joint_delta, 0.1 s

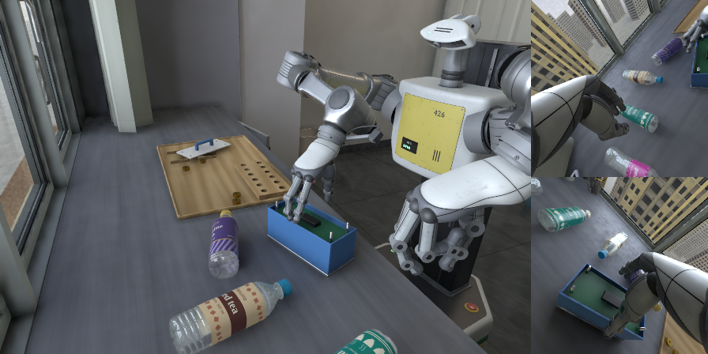R joints 105 26 -85 97 68 -73 87, 654 146 118, 0 0 -100, 98 21 0, 104, tips 9 -10 133, 25 112 135, 7 112 136, -11 43 71. L joints 86 77 -59 71 106 -76 -14, 721 484 232, 0 0 -100, -87 50 0, 24, tips 15 -31 134, 26 -70 135, 7 -71 136, -11 -43 71. Torso joints 482. Base. Camera 1076 702 521, -43 -79 -43, -88 48 0

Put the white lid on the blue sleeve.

R501501500500501500499500t501502500i500499501m500500500r500500500 L500500500500500500500499t500500500i500500500m500500500r500500500 B500500500
